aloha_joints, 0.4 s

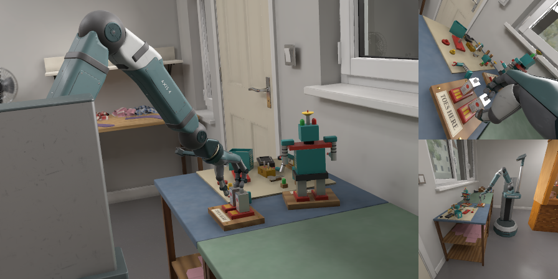R joints 65 26 120 -12 0, 312 -495 110, 7 -14 -99, 43 -89 16, 39, tips 15 20 125, 24 75 125, 7 73 124. Torso joints 561. Base. Camera -954 -79 557, 94 -26 -22, -29 -95 -8
[1.126, 0.462, 2.093, -0.217, -0.003, 0.41, 0.015, 0.020, 0.125, 0.024, 0.075, 0.125, 0.007, 0.073, 0.124, 0.561, 0.000, 0.000, 0.000]

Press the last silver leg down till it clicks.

[1.124, 0.510, 2.092, -0.249, 0.003, 0.42, 0.015, 0.020, 0.125, 0.024, 0.075, 0.125, 0.007, 0.075, 0.126, 0.560, 0.000, 0.000, 0.000]
